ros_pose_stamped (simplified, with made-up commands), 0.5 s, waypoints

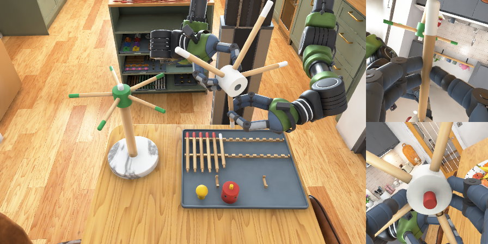R 691 -188 1396, 88 47 -5, 38 -77 -52, 42, tips 0 -28 144, 12 31 147, -12 31 146. L 689 -156 1282, -25 -96 -13, 95 -22 -21, 5, tips 0 11 144, 12 -12 145, -12 -12 145. Base. Camera 1234 -270 1762, -72 -2 -69, -3 100 0
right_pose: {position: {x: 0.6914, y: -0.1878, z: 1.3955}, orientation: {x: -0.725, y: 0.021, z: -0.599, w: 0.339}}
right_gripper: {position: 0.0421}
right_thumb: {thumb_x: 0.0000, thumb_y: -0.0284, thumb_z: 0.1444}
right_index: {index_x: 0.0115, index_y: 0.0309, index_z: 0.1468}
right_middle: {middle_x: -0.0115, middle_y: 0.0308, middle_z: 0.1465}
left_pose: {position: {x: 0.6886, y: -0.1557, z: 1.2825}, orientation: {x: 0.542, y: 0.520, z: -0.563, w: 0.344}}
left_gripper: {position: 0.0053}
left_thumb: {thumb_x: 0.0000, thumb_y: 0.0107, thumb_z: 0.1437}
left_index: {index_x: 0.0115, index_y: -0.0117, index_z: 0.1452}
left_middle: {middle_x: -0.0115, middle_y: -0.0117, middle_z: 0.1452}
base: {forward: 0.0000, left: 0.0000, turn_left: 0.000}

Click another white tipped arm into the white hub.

right_pose: {position: {x: 0.6897, y: -0.1860, z: 1.3869}, orientation: {x: -0.725, y: 0.021, z: -0.599, w: 0.339}}
right_gripper: {position: 0.0274}
right_thumb: {thumb_x: 0.0000, thumb_y: 0.0015, thumb_z: 0.1324}
right_index: {index_x: 0.0115, index_y: 0.0043, index_z: 0.1379}
right_middle: {middle_x: -0.0115, middle_y: 0.0044, middle_z: 0.1381}
left_pose: {position: {x: 0.6928, y: -0.1602, z: 1.3038}, orientation: {x: 0.542, y: 0.520, z: -0.563, w: 0.344}}
left_gripper: {position: 0.0000}
left_thumb: {thumb_x: 0.0000, thumb_y: -0.0138, thumb_z: 0.1297}
left_index: {index_x: 0.0115, index_y: 0.0113, index_z: 0.1332}
left_middle: {middle_x: -0.0115, middle_y: 0.0113, middle_z: 0.1332}
base: {forward: 0.0000, left: -0.0001, turn_left: 0.000}
